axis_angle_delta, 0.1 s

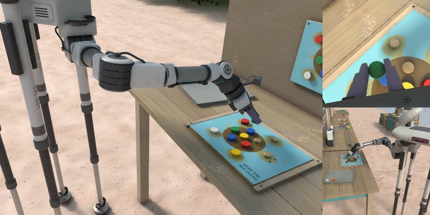R 905 81 77, 66 18 -73, 26 -96 0, 29. Base. Camera 866 -817 570, -30 82 -49, 93 35 3

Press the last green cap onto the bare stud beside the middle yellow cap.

position: 1.3 -4.3 -1.1; rotation: 0.04 0.00 -1.00 2.0; gripper: 0.0
